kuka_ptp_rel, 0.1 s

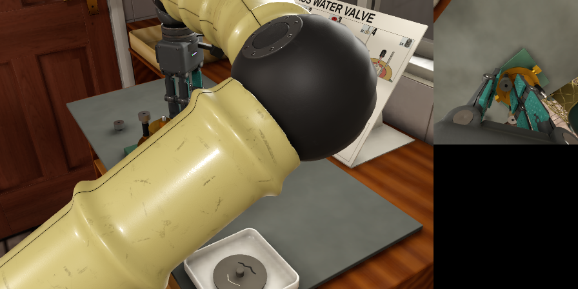R joints 123 27 71 95 -61 -85 -42, 736 -22 1003, 0 0 -100, -97 -23 0, 30. Torso joints 455. Camera 197 -589 1405, 63 57 -53, 65 -76 -5

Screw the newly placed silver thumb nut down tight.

PTP_REL {A1 -0.94, A2 0.25, A3 1.27, A4 0.07, A5 -0.79, A6 -0.76, A7 -10.74}
